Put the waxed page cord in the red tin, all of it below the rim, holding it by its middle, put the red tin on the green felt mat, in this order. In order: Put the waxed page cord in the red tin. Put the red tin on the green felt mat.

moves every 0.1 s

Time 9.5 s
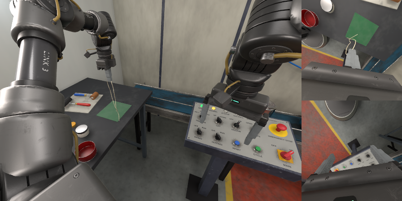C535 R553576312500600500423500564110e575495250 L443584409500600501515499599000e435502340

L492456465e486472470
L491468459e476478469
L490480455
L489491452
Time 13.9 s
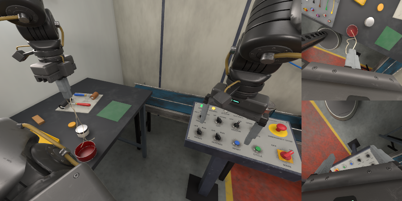C535 R553576312500600500423500564110e575495250 L428567340500600500515500599000e391494289

hold
hold
hold
hold
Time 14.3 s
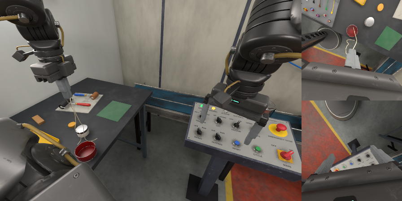C535 R553576312500600500423500564110e575495250 L428567340500600500515500599000e391494289

hold
hold
hold
hold
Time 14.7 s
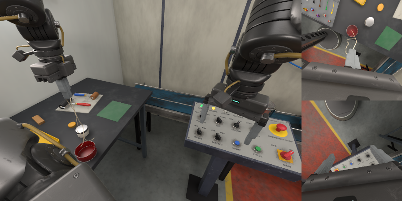C535 R553576312500600500423500564110e575495250 L428567340500600500515500599000e391494289

hold
hold
hold
hold
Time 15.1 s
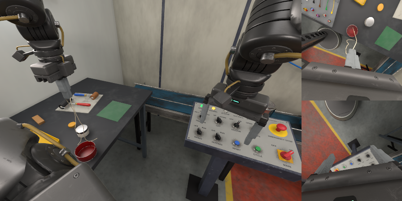C535 R553576312500600500423500564110e575495250 L428567340500600500515500599000e391494289

hold
hold
hold
hold
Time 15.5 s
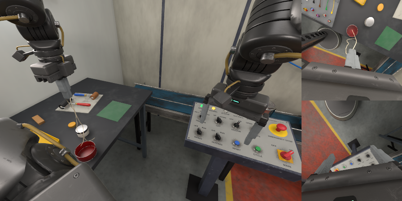C535 R553576312500600500423500564110e575495250 L428567340500600500515500599000e391494289

hold
hold
hold
hold
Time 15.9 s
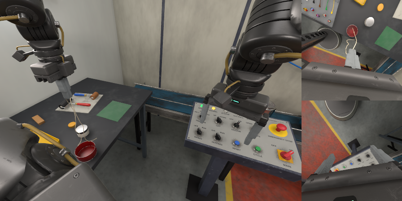C535 R553576312500600500423500564110e575495250 L428567340500600500515500599000e391494289

hold
hold
hold
hold
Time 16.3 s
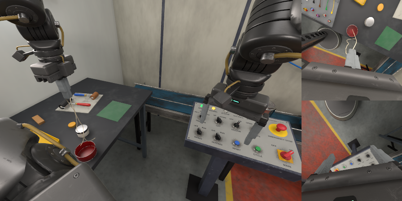C535 R553576312500600500423500564110e575495250 L428567340500600500515500599000e391494289

hold
hold
hold
hold
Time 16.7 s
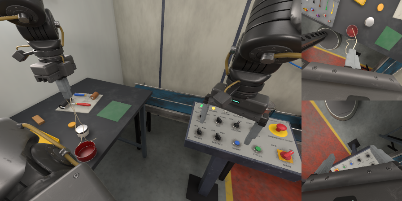C535 R553576312500600500423500564110e575495250 L428567340500600500515500599000e391494289

hold
hold
hold
hold
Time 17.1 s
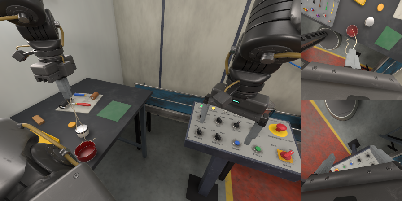C535 R553576312500600500423500564110e575495250 L428567340500600500515500599000e391494289

hold
hold
hold
hold
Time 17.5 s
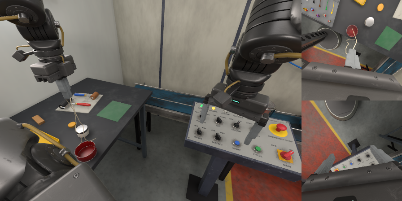C535 R553576312500600500423500564110e575495250 L428567340500600500515500599000e391494289

hold
hold
hold
hold
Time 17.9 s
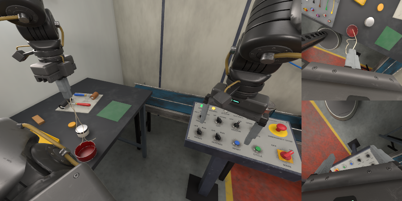C535 R553576312500600500423500564110e575495250 L428567340500600500515500599000e391494289

hold
hold
hold
hold
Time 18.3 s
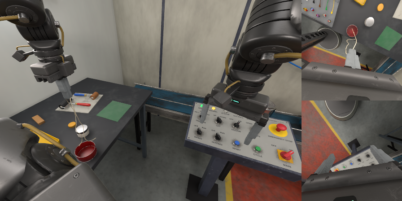C535 R553576312500600500423500564110e575495250 L428567340500600500515500599000e391494289

hold
hold
hold
hold
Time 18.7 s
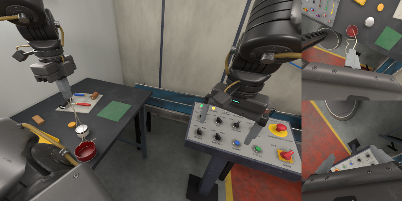C535 R553576312500600500423500564110e575495250 L428567340500600500515500599000e391494289

hold
hold
hold
hold
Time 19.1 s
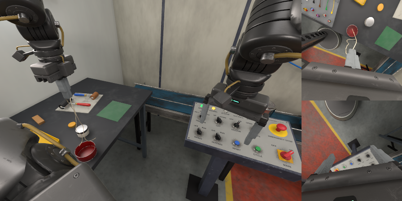C535 R553576312500600500423500564110e575495250 L428567340500600500515500599000e391494289

hold
hold
L497506500
L493513499500501500500
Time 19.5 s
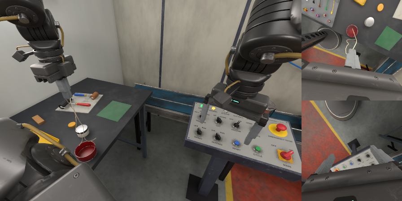C535 R553576312500600500423500564110e575495250 L428567340500600500515500599000e391495289

L491517500
L489517501500501500500
L488516502500501500500
L488516503500501500500e493508501
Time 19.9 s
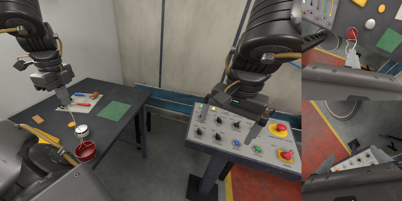C535 R553576312500600500423500564110e575495250 L424574341500600500517500599000e387500290

L488516505500501500500e498502500
L489515506500502500500e502498499
L491515506500503500500e501500502
L494515506500506500500e497505506
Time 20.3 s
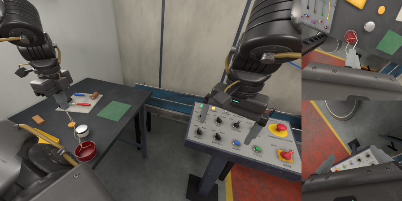C535 R553576312500600500423500564110e575495250 L419581343500600499519500598000e386500290

L499515504500511500500
L503515502501515500500
L507514498501517500500
L509514496500518500500
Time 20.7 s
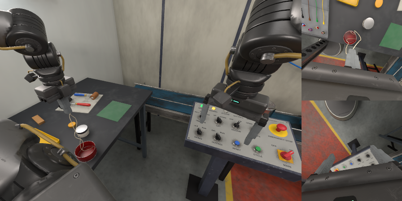C535 R553576312500600500423500564110e575495250 L420588344500600500538500593000e384504294

L509514494500518501500
L508514492500518500500
L508513491500519500500
L507513490500521500500
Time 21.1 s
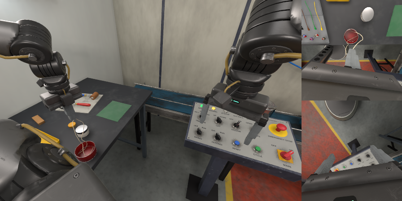C535 R553576312500600500423500564110e575495250 L423593341500600500558500581000e383506296

L504513490500525500500
L502513490500528499500
L499512492500529499500
L496512493500529500500
